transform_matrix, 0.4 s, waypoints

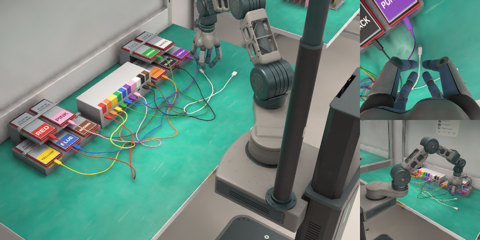R 535 -358 66, 0 0 -100, -97 -26 0, 24, tips 0 -22 158, 21 0 157, 0 22 157, -22 0 157. Base. Camera -368 1107 1201, 44 -63 -64, -82 -58 0
matrix: 0.259 -0.966 0.002 0.535 -0.966 -0.259 0.002 -0.358 -0.001 -0.003 -1.000 0.066; gripper: 0.024; thumb: 0.000 -0.022 0.158; index: 0.021 0.000 0.157; middle: 0.000 0.022 0.157; ring: -0.022 0.000 0.157
base: 0.000 0.000 0.000

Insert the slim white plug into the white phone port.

matrix: 0.239 -0.971 0.001 0.558 -0.971 -0.239 0.002 -0.383 -0.002 -0.001 -1.000 0.043; thumb: 0.000 -0.021 0.157
